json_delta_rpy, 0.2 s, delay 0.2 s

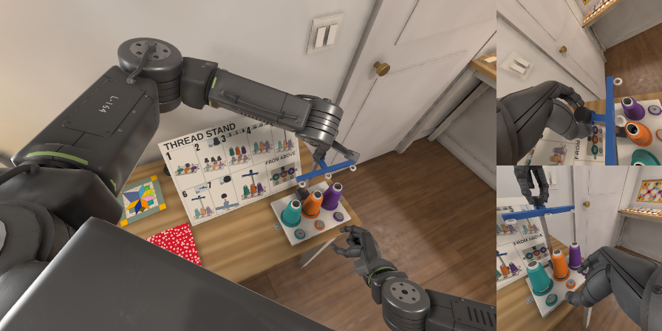R 365 -118 158, 18 62 -76, 96 -27 0, 24, tips 12 13 104, 12 64 105, 5 36 63, -8 34 55, -18 33 50. L 521 -6 270, -2 0 -100, -98 18 2, 35, tips 13 -16 104, 20 -63 105, 5 -64 105, -8 -34 55, -18 -33 50. Base. Head 23 56. Camera 119 27 741, 51 22 -83, 39 -92 0

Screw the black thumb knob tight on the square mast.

{"right": {"position": {"x": 0.0, "y": 0.4, "z": 0.1}}, "left": {"position": {"x": 0.4, "y": 0.5, "z": 0.0}, "rotation": {"roll": 0.1, "pitch": -0.2, "yaw": 0.2}, "grip": 0.33, "thumb": {"thumb_x": 0.0, "thumb_y": -1.5, "thumb_z": -0.2}, "index": {"index_x": 0.0, "index_y": 2.3, "index_z": -0.4}, "middle": {"middle_x": 0.1, "middle_y": 1.7, "middle_z": -0.4}, "little": {"little_x": 0.1, "little_y": 0.0, "little_z": 1.1}}}
